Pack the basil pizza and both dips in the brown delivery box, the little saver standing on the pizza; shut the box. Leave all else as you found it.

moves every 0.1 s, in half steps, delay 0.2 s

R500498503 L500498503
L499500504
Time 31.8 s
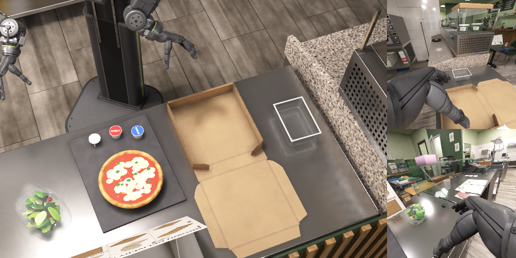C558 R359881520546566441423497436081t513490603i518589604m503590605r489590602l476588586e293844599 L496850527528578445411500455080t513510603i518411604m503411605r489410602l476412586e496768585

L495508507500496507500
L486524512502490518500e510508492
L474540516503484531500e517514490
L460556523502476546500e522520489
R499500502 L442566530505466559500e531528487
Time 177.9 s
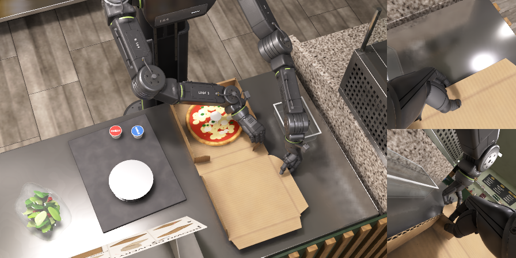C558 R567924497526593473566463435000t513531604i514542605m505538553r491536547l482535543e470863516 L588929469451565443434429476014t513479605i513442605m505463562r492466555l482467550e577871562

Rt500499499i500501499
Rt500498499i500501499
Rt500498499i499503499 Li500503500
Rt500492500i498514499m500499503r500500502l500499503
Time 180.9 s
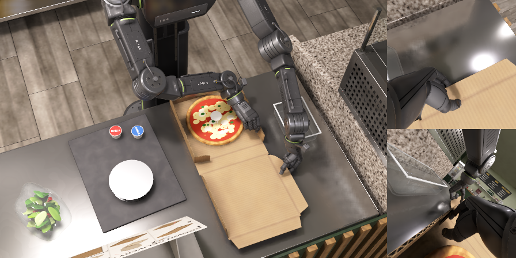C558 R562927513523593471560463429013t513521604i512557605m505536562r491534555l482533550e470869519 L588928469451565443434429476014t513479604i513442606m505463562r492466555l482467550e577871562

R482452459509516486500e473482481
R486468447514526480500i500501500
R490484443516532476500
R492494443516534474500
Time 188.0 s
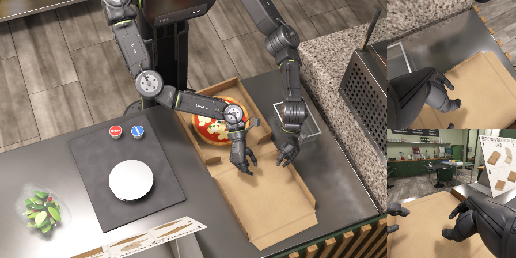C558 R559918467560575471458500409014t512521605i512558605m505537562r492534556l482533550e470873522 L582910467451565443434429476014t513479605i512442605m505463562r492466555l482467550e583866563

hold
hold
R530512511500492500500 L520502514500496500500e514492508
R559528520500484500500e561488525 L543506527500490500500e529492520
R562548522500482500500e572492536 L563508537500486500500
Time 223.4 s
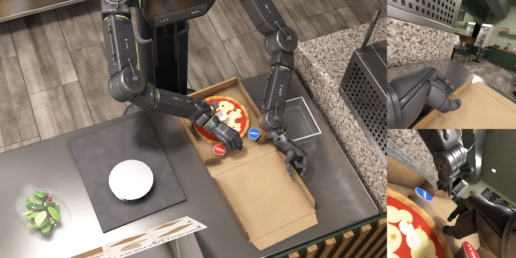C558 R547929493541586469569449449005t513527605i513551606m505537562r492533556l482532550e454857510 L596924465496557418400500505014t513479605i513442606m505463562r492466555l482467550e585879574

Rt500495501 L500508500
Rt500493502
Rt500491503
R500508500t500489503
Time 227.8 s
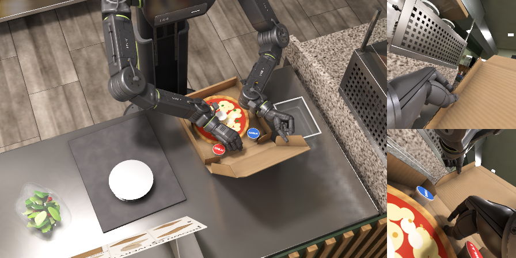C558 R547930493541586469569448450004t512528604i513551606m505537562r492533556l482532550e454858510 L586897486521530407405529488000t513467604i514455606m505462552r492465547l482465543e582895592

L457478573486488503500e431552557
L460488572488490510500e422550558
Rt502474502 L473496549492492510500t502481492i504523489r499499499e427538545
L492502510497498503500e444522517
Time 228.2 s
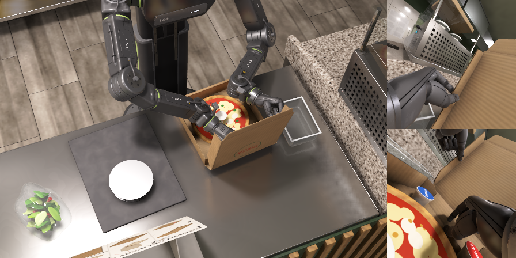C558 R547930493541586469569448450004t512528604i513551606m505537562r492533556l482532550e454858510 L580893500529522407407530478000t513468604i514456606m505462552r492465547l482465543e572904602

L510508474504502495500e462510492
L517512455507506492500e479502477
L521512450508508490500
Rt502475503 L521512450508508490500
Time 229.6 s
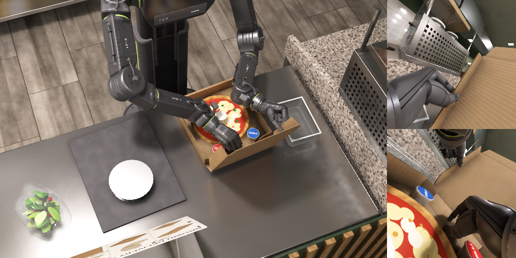C558 R547929493541586469569448449004t513528604i513552606m505537562r492533556l482532550e454858510 L583895492527524407408534482000t515468604i514457606m505462552r491464547l482465543e563908601

R489382506496506488500t499494499e474432484
R480374507491512479500t498518501e460446487
R475374510487516472500t499523501e456464492 L497498503
R471376508486520465500t499520500e453478495
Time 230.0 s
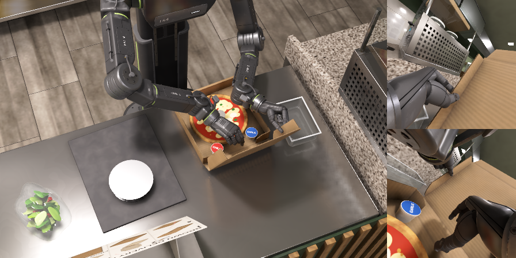C558 R547916493543584468567447449039t515496604i513557606m505537562r492533556l482532550e451849508 L583895492527524407408534482000t515467604i514457606m505462552r491464547l482465543e563908601

R469378509486520463500e460482498
R469378509485520460500e460494500
R473400509489516468500e470502501
R483440504493510480500e480506501
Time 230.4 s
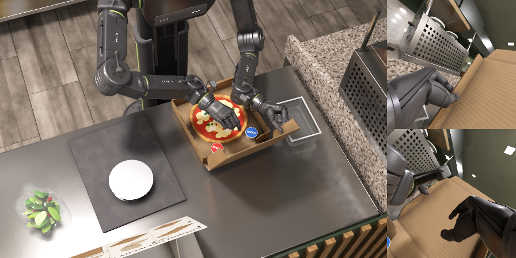C558 R542894494554573457550432447015t513519605i513557606m505537562r492533556l482532550e443843506 L583895492527524407408534482000t515467604i514457606m505462552r491464547l482465543e563908601

Re491508501
hold
hold
hold
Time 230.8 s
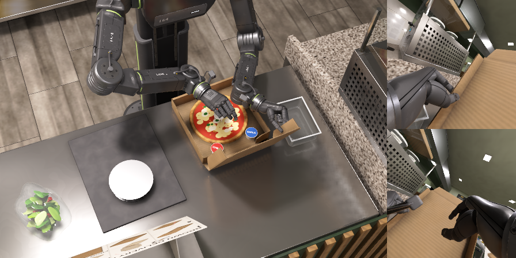C558 R539881495560562449536423447014t513521605i513557606m505537562r492533556l482532550e438843506 L583895492527524407408534482000t515467604i514457606m505462552r491464547l482465543e563908601

R524466481510502502500t500495500i500505500
R547434460522502504500t500490500i500511500e527446495
R566410446529502503500t500488500i500512500e533426498
R571404444531500503500e538420502 Lt498481491
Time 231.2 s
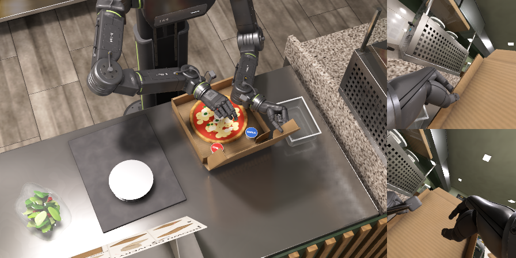C558 R540880494559563450536424446015t513520605i513558606m505537562r492533556l482532550e439843506 L583895492527524407408534482000t515467604i514457606m505462552r491464547l482465543e563908601

R571400444533502504500e545420506
R569402443533502504500e553422512
R570408439531502503500i500501500e560430517
R569424432527500502500e568446519
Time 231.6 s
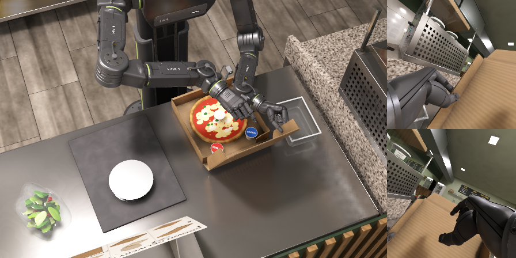C558 R553865483557573462537436433032t513509605i513570606m505537562r492533556l482532550e446830506 L583895492527524407408534482000t515467604i514457606m505462552r491464547l482465543e563908601

R560462427519500501500e569480516
R548504426e562512511
R527538451501500498500e540538502
R507556481495500496500e515550495
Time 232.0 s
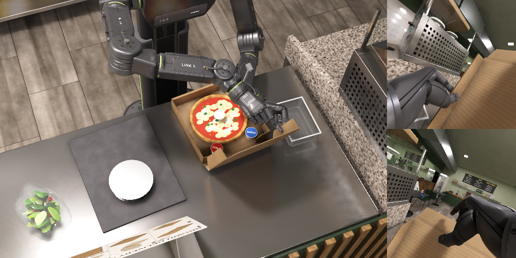C558 R565852472555579475538449422033t513508605i513571606m505537562r492533556l482532550e457820509 L583895492527524407408534482000t515467604i514457606m505462552r491464547l482465543e563908601

R494552504484502492500e495562490
R491540512473502487500e486566491
R491526512464500482500e486574491
R495518509460498481500e491576496 Lt497482492
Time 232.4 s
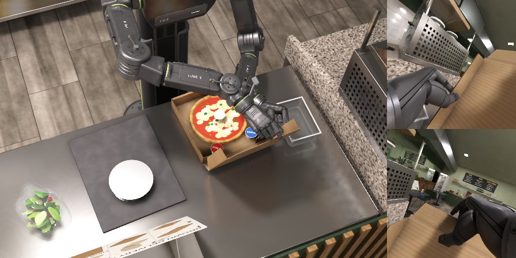C558 R568860466557578473537447423033t513508605i513571606m505537562r492533556l482532550e461827509 L583895492527524407408534482000t515467604i514456606m505462552r491464547l482465543e563908601

R497514507458498480500i500498500e494572500
R497514507458500480500e499572504
R496512509459500478500i500496500e500566506
R494512510459500478500i500494500e505564508
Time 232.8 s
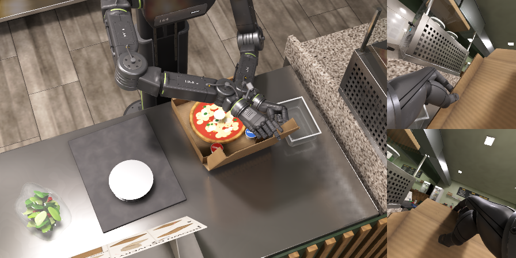C558 R568864466564564457530428438035t513508605i512574605m505537562r492533556l482532550e458839508 L583895492527524407408534482000t514467604i514456606m505462552r491464547l482465543e563908601

R492510514457500479500e505556510
R492512516457500479500i501492500
R491516518457498479500t500512499i501485500r500500499l501500499
R490522520458498480500t501527495i503469496m500500497r500500498l501500498
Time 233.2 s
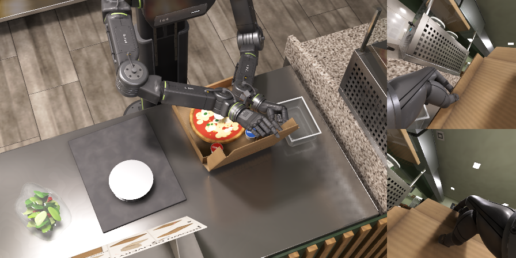C558 R567864467571543444520412458036t513508605i512576605m505537562r492533556l482532550e458849509 L583895492527524407408534482000t513467604i514457606m505462552r491464547l482465543e563908601

R490530522460500481500t503540487i505455489r500500497
R491538524463500484500t502528491i505460491l501500498
R489544524t498477503i500505500m500500503r500500501l500500501
R492542521491498496500t497465508i497522502e513522511
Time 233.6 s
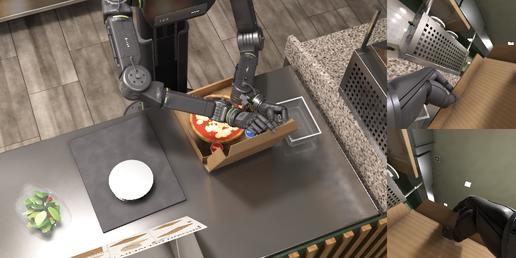C558 R566866470575519436509402481008t514531601i513566605m505537560r492533554l483532549e460857511 L583896492527525407408534482000t512468604i514457606m505462552r491464547l482465543e563908601

R494536517502498501500t497466506i497524502
R495530513507500503500t499487501i497511499
R495526509510500506500t500497500l500500501
R495522507510500506500i499496500
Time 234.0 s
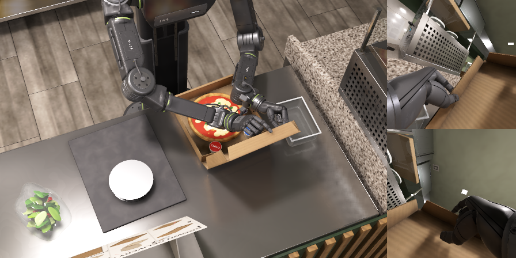C558 R565873473576510435505401490034t513510605i512576605m505537562r492533555l482532549e462862513 L583895492527524407408534482000t513468604i514457606m505462552r491464547l482465543e563908601

R496514505t500501500i500491501
Rt500501500i500487502
Ri501485502
Ri501484501
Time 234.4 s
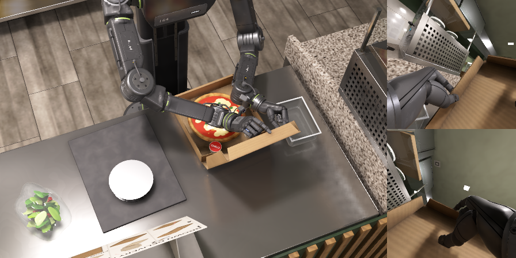C558 R565877474575516436508402485041t512507605i511584603m505537563r492533555l482532550e461864513 L583895492527524407408534482000t513468604i514457606m505462552r491464547l482465543e563908601

Ri502483501
Ri502484500 Lt500481492
Ri502484500
hold
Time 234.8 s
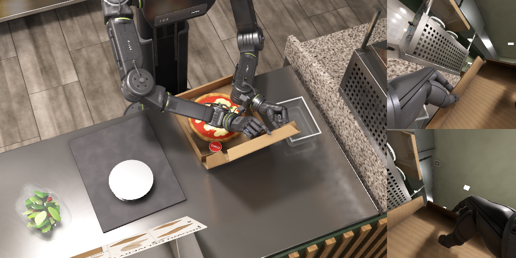C558 R565877474575516436508402484037t512508605i511577605m505537563r492533555l482532550e461864513 L583895492527524407408534482000t513468604i514457606m505462552r491464547l482465543e563908601

Ri501487499 Lt500480491i504521490
Ri501488499
hold
hold
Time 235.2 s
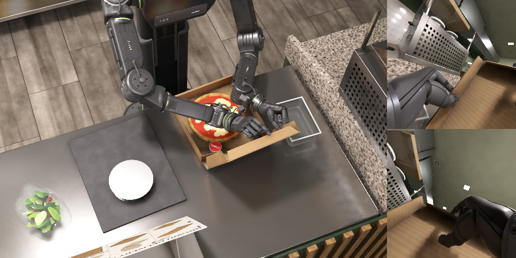C558 R565877474575516436508402484033t512508605i512570605m505537563r492533555l482532550e461864513 L583895492527524407408534482000t513468604i514457606m505462552r491464547l482465543e563908601

Ri501491500
hold
R499496497494500498500i501493500
R501486492484500492500
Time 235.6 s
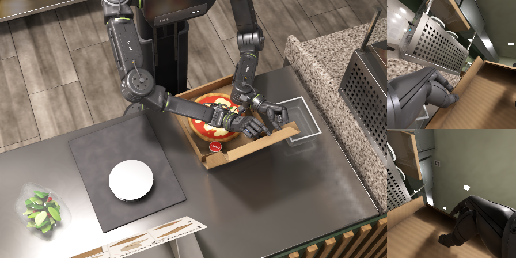C558 R565877474575516436508402484032t512508605i512568605m505537563r492533555l482532550e461864513 L583895492527524407408534482000t513468604i514457606m505462552r491464547l482465543e563908601

R503476486476500489500i501494500e523512513
R504466484478500490500i501496500e522508510
R501456487i500498500
R495440496500500500500i500499500
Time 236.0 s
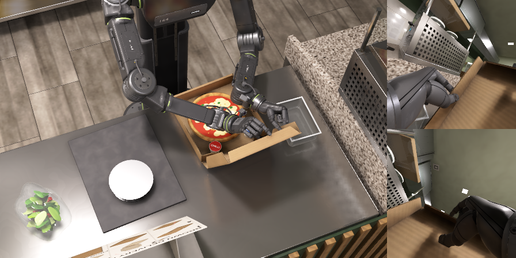C558 R565875472576509435504400492031t512508605i513566605m505537563r492533555l482532550e463864514 L583895492527524407408534482000t513467604i514456606m505462552r491464547l482465543e563908601

R481432510506500502500i500501500
R461430530506500502500i500502500
R455444534504500501500i499505500
R469466525i499505500
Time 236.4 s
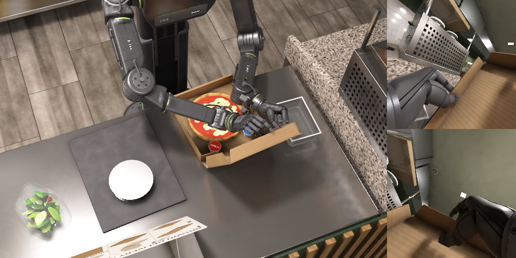C558 R565866471576506435503400495030t512508605i513565606m505537563r492533555l482532550e461862513 L583895492527524407408534482000t514467604i514457606m505462552r491464547l482465543e563908601

hold
R497496503
hold
hold
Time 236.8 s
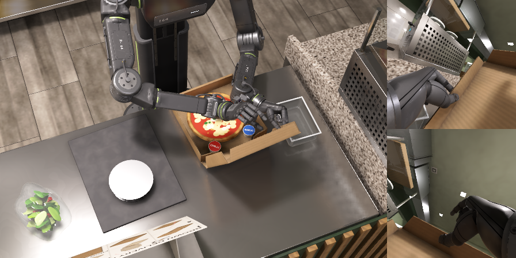C558 R559859475576507435504400493033t512508605i513570606m505537563r492533555l482532550e453859510 L583895492527524407408534482000t514467604i514457606m505462552r491464547l482465543e563908601

hold
hold
R497498503
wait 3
Rt500499500i500501500r500500501
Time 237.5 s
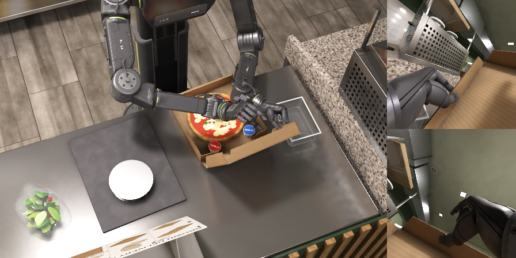C558 R559859475576507435504400493033t512508605i513570606m505537563r492533555l482532550e453859510 L583895492527524407408534482000t514467604i514457606m505462552r491464547l482465543e563908601

Rt500495500i501506500m499500509r500499504l500500501
Rt500489500i503513500m498512529r499502523l501498512
Rt500484499i504516499m498531539r497523542l499508532
Rt500486499i504511499m499549532r496546542l495536539
Ri503506499m500537515r498554524l493553525
Rm500526502r500533506l495544506
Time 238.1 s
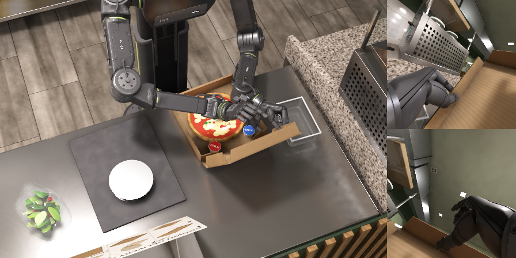C558 R559859475576507435504400493062t512495604i516585605m503554598r490541589l483533573e452859510 L583895492527524407408534482000t514467604i514457606m505462552r491464547l482465543e563908601

Rr501515499l499525494
Rm500506500r501507499
Rl500506497
hold
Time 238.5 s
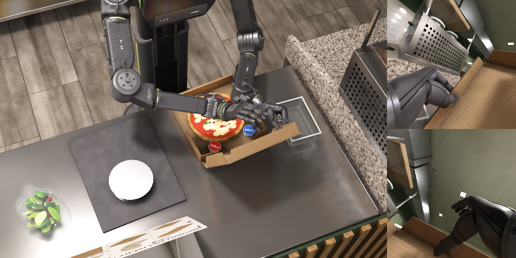C558 R559859475576507435504400493081t512490603i518588605m503588605r489586603l477584588e453859510 L583895492527524407408534482000t514467604i514457606m505462552r491464547l482465543e563908601

hold
R506490500513498505500t500510501i500495501m500495500r500495500l500495503
R515480499528496511500t500515501i500489501m500489500r500489500l500491505e497474492
R519474501539496517500t500515501i500489501m500489500r500489500l500491504e495464490
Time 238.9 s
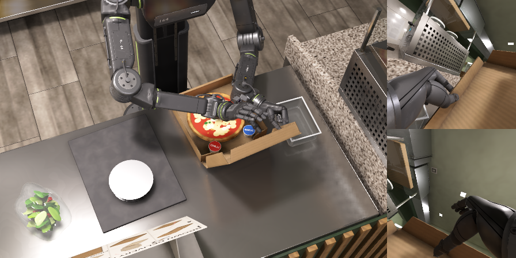C558 R559859475576508435504400493081t512490603i518588605m503589605r490590602l476588586e453859510 L583895492527524407408534482000t514467604i514457606m505462552r491464547l482465543e563908601

R521474502540494518500t500512500i500493499m500489500r500489500l501490504e502460490
R523474502540494518500t500512500i500493499m500488500r500489500l500491502e504454491
R523472502540494518500t500513500i500491499m500488500r500489500l500488501
R523472502542494518500t500513500i500489500m500488500r500489500l500488500
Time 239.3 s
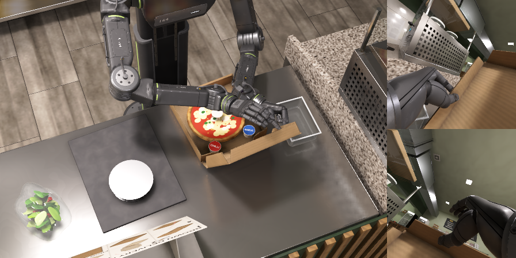C558 R563856475576529441513405471056t512507605i518575606m504576605r490576603l477576591e452854509 L583895492527524407408534482000t514467604i514456606m505462552r491464547l482465543e563908601

R523472500543494516500t500510500i500488500m500488500r500488500l500490500
R522474498543496516500t500503500i500488500m500489500r500489500l500496500
R523476496540496518500t500503500i500494500m500494500r500494500l500495500
R524478494540496518500t500500499i500499500m500499500r500496500l500496500e526428504 Le501498498
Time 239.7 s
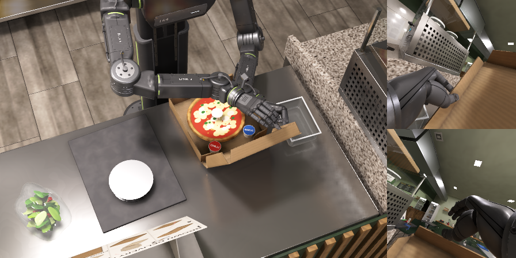C558 R567852474574550454524418448028t512521605i518562606m504561606r490562603l477562592e454845507 L583895492527524407408534482000t514467604i514456606m505462552r491464547l482465543e563908601

R526482488540496518500t501510498i500496499m500498499
R529490479542498518500t500501500i500498500m500499500
R533498470542498520500t501506499i500495499m500497499
R537506459542500520500t500496501i500500501m500499500
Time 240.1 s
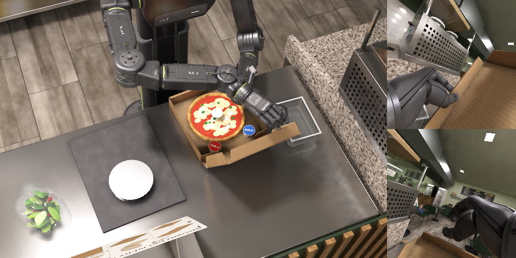C558 R572850473568567471533436431018t513526604i518556605m504556605r490556603l477558592e458833508 L583895492527524407408534482000t514467604i514456606m505462552r491464547l482465543e563908601

R537506454538500519500
R527500468525500512500i500501500m500501500
hold
hold
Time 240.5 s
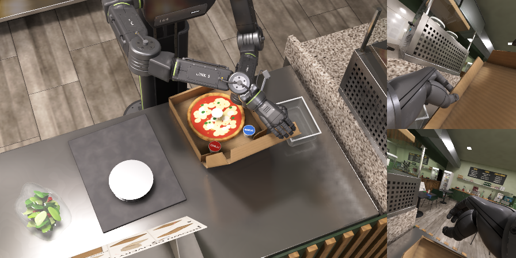C558 R579852466560580490540460418019t513524604i518555606m504555605r490556603l477558592e469824512 L583895492527524407408534482000t514467604i514457606m505462552r491464547l482465543e563908601

R495500502500502500500
R495500502
hold
R490500505498500499500t500503500i500499500m500498500r500496500l500497500
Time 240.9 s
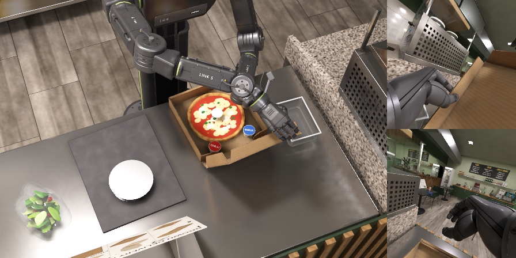C558 R580851465559581492540463416020t513523605i518555605m504556605r490556603l477558592e473823514 L583895492527524407408534482000t514467604i514456606m505462552r491464547l482465543e563908601

R456498513491496501500t500505499m500499500l500496500e449490483
R414498523483490500500t502519494i499491498m500496499e401484468
R385496533477486500500t500502500i500497500m500497500 L496496500
R372498537475484499500t501513496i500494498m500496499 L493496502
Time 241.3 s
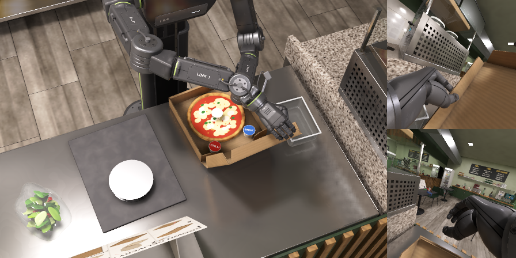C558 R576851466559580490541460418015t513526604i518554605m504555605r490553603l477555592e470822513 L584895492527524407408534482000t514467604i514457606m505462552r491464547l482465543e563908601

R372500537475484499500t499492503i500502501m500500501
R374504533474484501500t500505498i500497499m500498499 L496498500
R376512528474482501500t499491503i500503502m500500501e366524504 Lt498481491
R377524519474482501500e373532513
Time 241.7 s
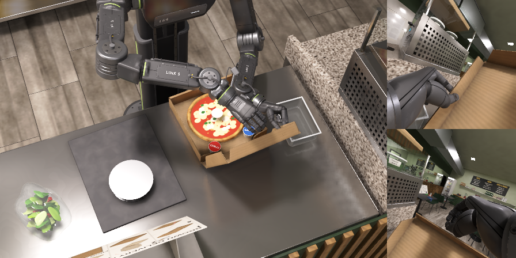C558 R554851471560578483547447429004t513534603i517549604m504552605r490552603l477554592e446823507 L583895492527524407408534482000t514467604i514456606m505462552r491464547l482465543e563908601

R381540510474482501500m500501501e381546521
R384550501472482500500e384562529 L497498501
R389562494472482500500t500499500e395572535 Le499498497
R394570485472482500500 L497498501
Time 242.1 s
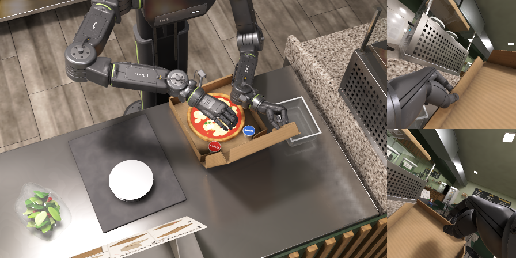C558 R533856474562574476554437444011t513528605i518552606m504551605r490552603l477554592e422829509 L583895492527524407408534482000t514467604i514456606m505462552r491464547l482465543e562908601

R406580477473482503500 L497498503
R421588466477482504500
R447598454484482509500
R473602442489482511500 L499500502
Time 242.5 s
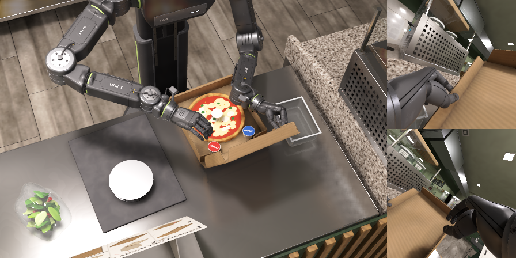C558 R516868470565570471559429462012t513527605i518552606m504552605r490552603l477554592e405842516 L582895492527524407408534482000t514467603i514456606m505462552r491464547l482465543e562908601

R501602436495482513500
R523598434501482513500 L500500500
R535592432505484515500
R542590430505484515500 L497498501
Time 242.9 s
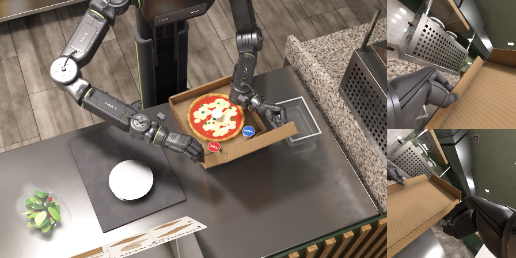C558 R511886460564572474567431474012t513527605i518552606m504552605r490552603l477554592e406856518 L582895492527524407408534482000t514467603i514456606m505462552r491464547l482465543e562908601

R548586435504484517500
R556580449504484517500
R566564474502484516500
R575546499501484513500 L499498504
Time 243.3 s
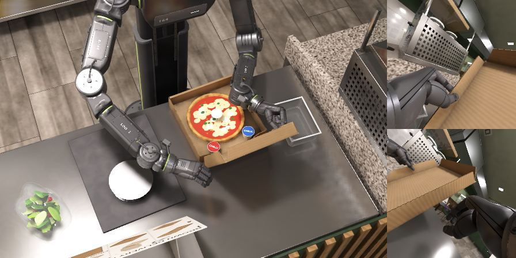C558 R519903447560579484576438479012t513527605i518552606m504552605r490552603l477554592e425861512 L582895491527525407408534482000t514467603i514456606m505462552r491464547l482465543e562908600

R572528514500484511500
R565516521500486511500
R553512524499488508500e632496531
R534506528500492506500e547502512 L497498501
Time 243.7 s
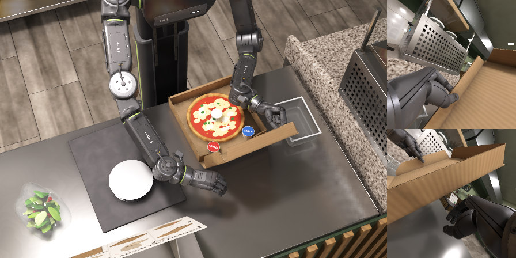C558 R531912446555583491582444487012t513527605i518552606m504552605r490552603l477554592e451864512 L582895491527524407408534482000t514467603i514456606m505462552r491464547l482465543e561908600

R517504534
R502498529
R494496521 L495498502
hold
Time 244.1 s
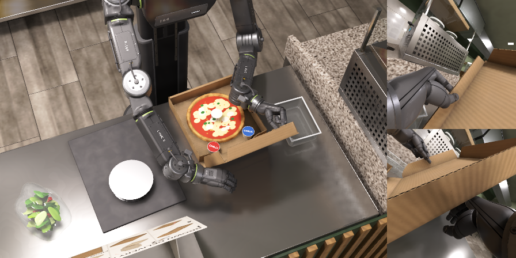C558 R537914451552585494585448491012t513527605i518552606m504552605r490552603l477554592e461864514 L582895491527524407408534482000t514467603i514456606m505462552r491464547l482465543e561908600

hold
hold
hold
hold
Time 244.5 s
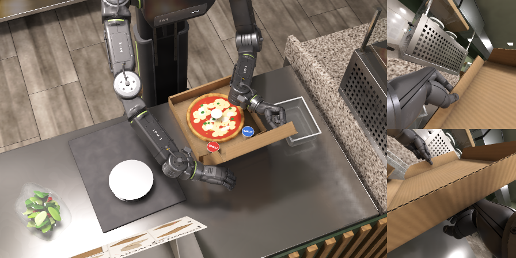C558 R537914452552585494585447491012t513527605i518552606m504552605r490552603l477554592e454865512 L581895491527524407408534482000t514467603i514456606m505462552r491464547l482465543e561908600

hold
R500496504 L498498506
hold
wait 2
Lt497486494i503517492
